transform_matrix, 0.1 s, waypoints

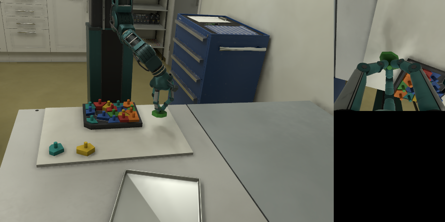R 380 109 101, 4 2 -100, -27 -96 -3, 8, tips 0 -12 152, 11 6 151, -11 6 152. Base. Camera 1451 -353 691, -81 37 -46, 37 92 10
matrix: 0.962 -0.269 0.044 0.380 -0.270 -0.963 0.015 0.109 0.039 -0.027 -0.999 0.101; gripper: 0.008; thumb: 0.000 -0.012 0.152; index: 0.011 0.006 0.151; middle: -0.011 0.006 0.152
base: 0.000 0.000 0.000

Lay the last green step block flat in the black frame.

matrix: 0.857 0.467 0.219 0.342 0.472 -0.881 0.034 0.044 0.209 0.074 -0.975 0.128; gripper: 0.000; thumb: 0.000 0.001 0.145; index: -0.005 -0.003 0.141; middle: 0.006 -0.004 0.140
base: 0.001 0.000 0.001
